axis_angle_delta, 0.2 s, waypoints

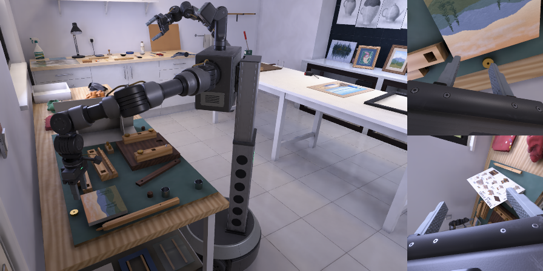R 550 -283 590, 60 62 -50, -1 -63 -78, 110. L 444 696 91, 0 -1 -100, -22 98 -1, 54. Base. Camera -204 1394 736, 21 -88 -43, -97 -24 1

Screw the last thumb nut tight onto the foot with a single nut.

right position: 0.0 0.0 0.0
left position: 0.6 2.4 -0.6; rotation: 0.03 0.01 1.00 19.4
base: 0.0 0.0 0.0
